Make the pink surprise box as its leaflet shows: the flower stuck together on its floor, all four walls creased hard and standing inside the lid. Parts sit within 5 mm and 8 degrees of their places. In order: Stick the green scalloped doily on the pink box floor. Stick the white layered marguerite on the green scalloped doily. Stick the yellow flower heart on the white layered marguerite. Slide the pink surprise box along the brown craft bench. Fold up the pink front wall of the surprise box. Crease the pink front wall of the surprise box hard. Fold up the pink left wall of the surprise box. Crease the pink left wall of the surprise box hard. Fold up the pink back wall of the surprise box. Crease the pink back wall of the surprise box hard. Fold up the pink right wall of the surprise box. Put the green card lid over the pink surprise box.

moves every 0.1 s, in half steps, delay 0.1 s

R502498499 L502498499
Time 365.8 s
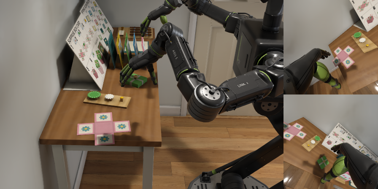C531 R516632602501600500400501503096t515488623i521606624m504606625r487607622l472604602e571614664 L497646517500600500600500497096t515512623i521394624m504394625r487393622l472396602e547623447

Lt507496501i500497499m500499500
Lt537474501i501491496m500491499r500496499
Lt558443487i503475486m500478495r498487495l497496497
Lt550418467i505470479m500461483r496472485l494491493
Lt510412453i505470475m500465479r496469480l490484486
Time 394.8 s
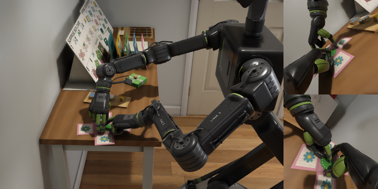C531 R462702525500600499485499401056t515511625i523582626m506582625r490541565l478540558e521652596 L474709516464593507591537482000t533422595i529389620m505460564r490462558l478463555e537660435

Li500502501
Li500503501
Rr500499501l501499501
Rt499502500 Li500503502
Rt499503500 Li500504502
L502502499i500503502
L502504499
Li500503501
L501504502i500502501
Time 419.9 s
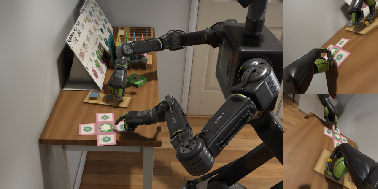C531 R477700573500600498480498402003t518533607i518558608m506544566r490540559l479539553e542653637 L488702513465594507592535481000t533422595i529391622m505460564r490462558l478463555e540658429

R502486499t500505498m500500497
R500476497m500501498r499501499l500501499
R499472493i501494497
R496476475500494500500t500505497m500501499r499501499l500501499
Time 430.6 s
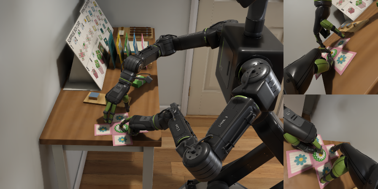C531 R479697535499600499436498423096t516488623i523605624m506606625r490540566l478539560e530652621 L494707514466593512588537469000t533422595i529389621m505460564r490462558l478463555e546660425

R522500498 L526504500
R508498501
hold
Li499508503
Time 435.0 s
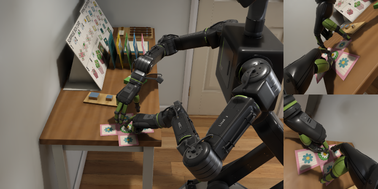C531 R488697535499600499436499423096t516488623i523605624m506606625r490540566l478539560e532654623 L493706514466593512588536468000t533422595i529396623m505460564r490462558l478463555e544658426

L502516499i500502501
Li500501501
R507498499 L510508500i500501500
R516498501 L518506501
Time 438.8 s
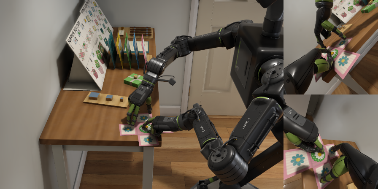C531 R499700535500600499435499424096t516488623i523605624m506606625r490540566l478539560e548655622 L514708514466593512588536468000t533422595i529391621m505460564r490462558l478463555e563661425

R496516501 L498478501
R501514502 L505470504i500499500
L522472506501498504500
L544484511503496510500
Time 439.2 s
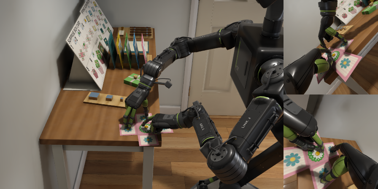C531 R497703535499600499435499424096t516488623i523605624m506606625r490540566l478539560e548656621 L516703514465593512588537469000t533422595i529390621m505460564r490462558l478463555e563660424

L573498519504496515500e519542515
L591510523505494516500e528558526
Rt499499500 L598514525506492518500e539568533
L595518528505494516500e542568538
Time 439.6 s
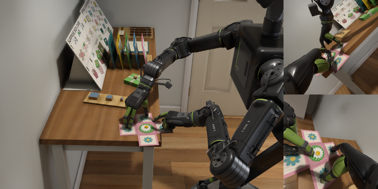C531 R497703535499600499435499424096t516488623i523605624m506606625r490540566l478539560e548656621 L531704518456589514584546473000t533422595i529390622m505460564r490462558l478463555e569672429

L585524528504496512500e539562541
L566538527e532550538
Rt500501500 L542550525500498503500e525536532
L522552518e516522523
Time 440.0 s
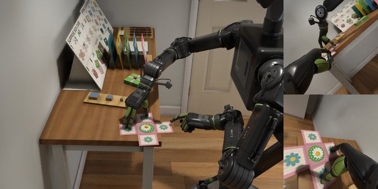C531 R497703536499600499435499424096t515487623i523605624m506606625r490540566l478539560e548656621 L547711524449585515582553477000t533422595i529390622m505460564r490462558l478463555e576683437

L506542511
L499528506
hold
hold
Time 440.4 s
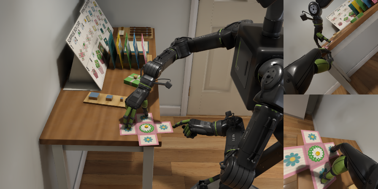C531 R497703536499600499435499424096t515488623i523605624m506606625r490540566l478539560e548656621 L548719526448585514581553477000t533422595i529390622m505460564r490462558l478463555e577684439

hold
Rt501500500
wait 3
R502502499
R502506499
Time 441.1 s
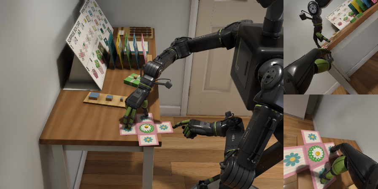C531 R497703536499600499435499424096t515487622i523605624m506606625r490540566l478539560e548656621 L548719526449585514581553477000t533422595i529390622m505460564r490462558l478463555e577684439

hold
Rt500501501
hold
hold
Rt500502501
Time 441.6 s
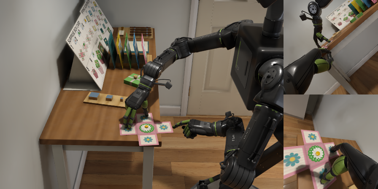C531 R497703535499600499435499424096t515486622i523605624m506606625r490540566l478539560e548656621 L548719526449585514581553477000t533422595i529390622m505460564r490462558l478463555e577684439

hold
Rt500503501
hold
Rt500504501
hold
L499500498
Rm501500500 L486504498
Rt500504501 L472506497
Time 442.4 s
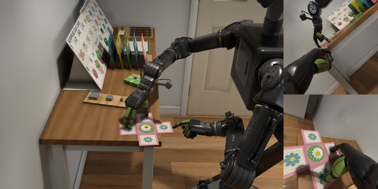C531 R497703535499600499435499424096t515487622i523605624m506607625r490540566l478539560e548656621 L547719526449585514581553477000t533422595i529390622m505460564r490462558l478463555e577684438

L468488495
Rt500505502m500499500 L471464495
L480448498e477482493
L486440498e476482496
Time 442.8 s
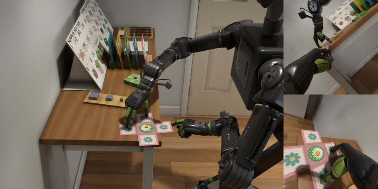C531 R497703535499600499434499424096t515487623i523605624m506607625r490540566l478539560e548656621 L540713525449585514581553477000t533422595i529391622m505460564r490462558l478463555e573681437

L482440496e478482494
L472446494e477480490
Rt501505502 L461464489i500499499e479476486
L457486488e484476482
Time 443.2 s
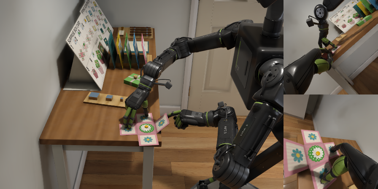C531 R497703535500600499435499424096t515487623i523605624m506607625r490540566l478539560e548656621 L534703524449585514581553477000t533422595i529391622m505460564r490462558l478463555e568676435

L459504486
Rm500499500 L465514487
L472522487
L477522490
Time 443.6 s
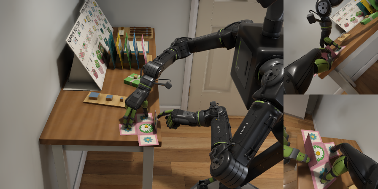C531 R497703535500600499435499424096t515488623i523605624m506606625r490540566l478539560e548656621 L527705522449585514581553477000t533422595i529390621m505460564r490462558l478463555e568673432

L481520492
L484518492
L494516495i500501501
L503512498
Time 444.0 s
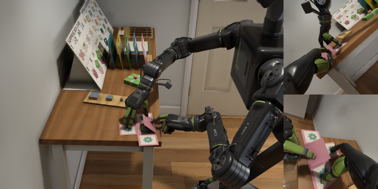C531 R497703535500600499435499424096t515488623i523605624m506606625r490540566l478539560e548656621 L523709520449585514581553477000t533422595i529389621m505460564r490462558l478463555e568673431

L506506501
Li499503501
hold
Li499505502
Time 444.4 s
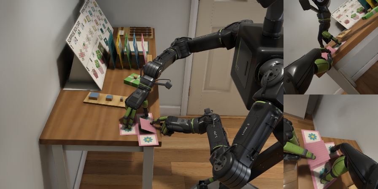C531 R497703535500600499435499424096t515488623i523605624m506606625r490540566l478539560e548656621 L523711520448584514581554477000t533422595i529388621m505460564r490462558l478463555e569673431

Rm500499501
Rt501505502 Li500505502
Li500506502
hold
L502502499
Li499505502
Li499505502
Rm500499500 L502504499i499506502
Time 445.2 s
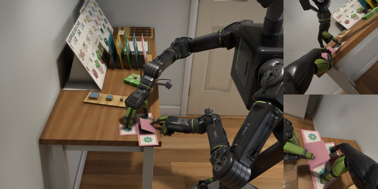C531 R497703535499600499435499424096t515488623i523605624m506606626r490540566l478539560e548656621 L523711520448584515581554477000t533422595i529389621m505460564r490462558l478463555e569673431

L502506499
hold
Rt500505501
Rm500499500 Li499508503
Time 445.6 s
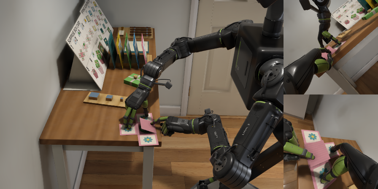C531 R497703535499600499435499424096t515488623i523605624m506606625r490540566l478539560e548656621 L523711520448584515581554477000t533422595i529388621m505460564r490462558l478463555e569673431

hold
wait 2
Rt501505502 Li499509503
hold
hold
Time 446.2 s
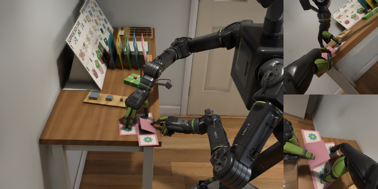C531 R497703535499600499435499424096t515488623i523605624m506606625r490540566l478539560e548656621 L523711520448584515581554477000t533422595i529389621m505460564r490462558l478463555e569673431

Li499509503
R501502502 Li499510503
R501490502
R504474502500502500500t500509502i500495501m500493500
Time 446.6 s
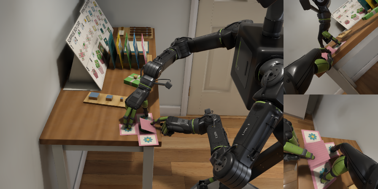C531 R497703536500600499435499424096t515490624i523605624m506606625r490540566l478539560e548656621 L523711520448584515581554477000t533422595i529389621m505460564r490462558l478463555e569673431

R510456510498510501500t500513501i500488501m500488500
R518444519498518501500t499511500i501487501m500488500 Li498510503
R522440528500522500500t500508499i501489500m500488500
R525444529500524500500t500508499i500490500m500488500
